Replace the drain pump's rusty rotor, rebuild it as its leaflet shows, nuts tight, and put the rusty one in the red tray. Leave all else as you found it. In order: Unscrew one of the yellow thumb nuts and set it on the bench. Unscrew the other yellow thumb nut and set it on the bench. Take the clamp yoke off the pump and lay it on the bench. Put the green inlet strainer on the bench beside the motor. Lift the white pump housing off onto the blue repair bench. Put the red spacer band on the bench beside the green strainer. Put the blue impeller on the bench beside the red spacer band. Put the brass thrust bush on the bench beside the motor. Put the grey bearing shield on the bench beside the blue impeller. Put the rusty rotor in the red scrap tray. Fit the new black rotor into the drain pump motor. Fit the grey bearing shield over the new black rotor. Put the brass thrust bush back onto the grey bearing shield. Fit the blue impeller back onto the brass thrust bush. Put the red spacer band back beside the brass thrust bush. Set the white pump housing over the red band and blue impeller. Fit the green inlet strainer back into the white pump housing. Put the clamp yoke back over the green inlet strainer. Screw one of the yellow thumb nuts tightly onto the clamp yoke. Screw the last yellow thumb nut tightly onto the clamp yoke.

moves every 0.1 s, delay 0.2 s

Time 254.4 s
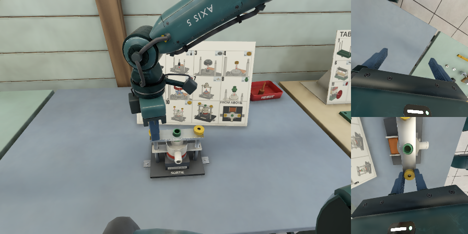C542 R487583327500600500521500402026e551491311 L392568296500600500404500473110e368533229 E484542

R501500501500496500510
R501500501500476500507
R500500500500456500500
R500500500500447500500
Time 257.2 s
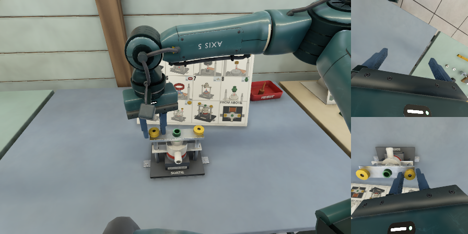C542 R488583328500600500408500460033e562522326 L392568296500600500404500473110e368533228 E484542

R500500500500452500466
R500500500500490500500
R500500500500531500500
R500500500500550500500e500492498
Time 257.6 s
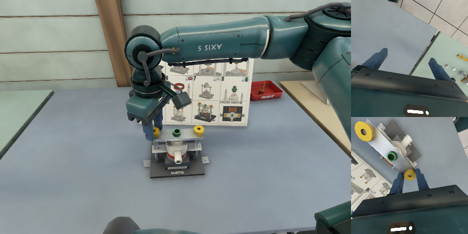C542 R487583328500600500464500407028e562525327 L392568296500600500404500473110e368533228 E484542

R500500500500554500500
R500500500500554500500
R501500501500553500500
R500500501500553499500e499490498
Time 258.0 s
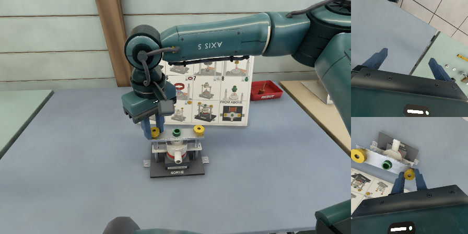C542 R487582328500600500418500443027e562522326 L392567296500600500404500473110e368533229 E484542

R500500501499553499500
R500500500499553500500
R500500501500554500500e499491497
R500500501500553499500
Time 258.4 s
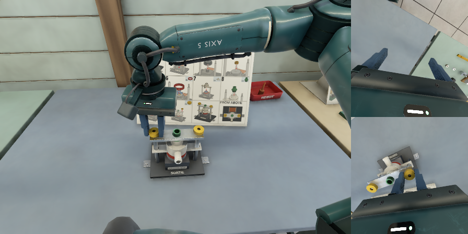C542 R487583328500600500402500519027e562520326 L392568296500600500404500473110e368533229 E484542

R500500501500554499500
R500500501500553500500e498489496
R500500501500552500500
R500500501499552500500
